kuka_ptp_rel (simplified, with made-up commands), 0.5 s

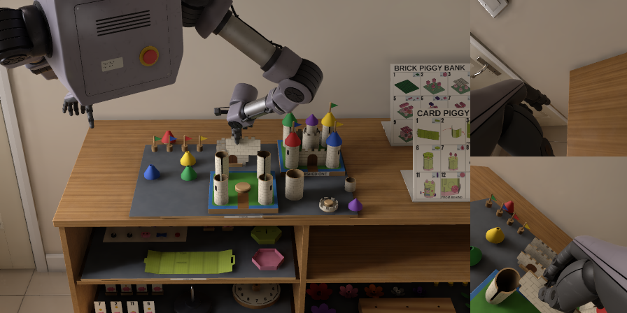R joints -49 39 109 -11 -35 70, 226 -468 177, -3 1 -100, 89 -45 -3, 0, tips 15 40 124, 21 54 125, 5 52 125, -12 42 56, -28 40 51. L joints 53 -23 8 136 33 -135, 615 -95 184, 0 0 -100, -100 0 0, 96, tips 15 12 123, 26 -105 124, 5 -106 125, -16 -106 122, -40 -102 103. Torso joints 709. Base. Camera -1389 497 1251, 74 -44 -52, -51 -86 -1

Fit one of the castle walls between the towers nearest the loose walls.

R: PTP_REL {A1 -0.18, A2 0.83, A3 -0.08, A4 1.06, A5 1.44, A6 -2.06}
L: PTP_REL {A1 -0.02, A2 0.01, A3 0.06, A4 0.03, A5 0.02, A6 -0.05}
